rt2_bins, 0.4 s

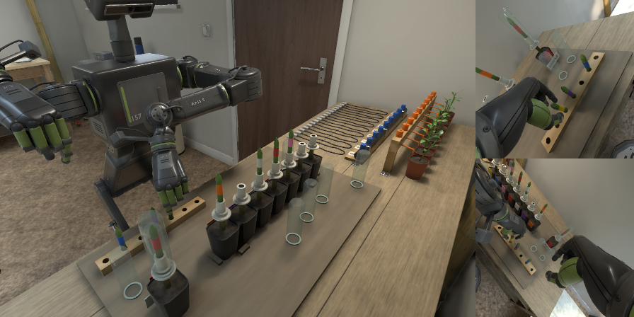R 340 -330 287, 1 0 -100, 93 36 1, 13, tips 15 27 125, 15 67 126, 6 43 74, -10 40 66, -22 39 60. L 392 -158 80, 0 0 -100, -87 50 0, 13, tips 15 -27 124, 15 -67 126, 6 -44 74, -10 -40 66, -21 -39 59. Base. Camera 880 -413 520, -59 63 -51, 74 67 -3

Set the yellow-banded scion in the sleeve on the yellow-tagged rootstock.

0 128 128 128 128 128 128 221 128 128 128 128 128 128 128 128 128 128 128 128 128 128 128 128 128 127 128 128 128 240 128 124 128 128 132 128 128 128 128 128 128 128 128 128 128 128 128 128
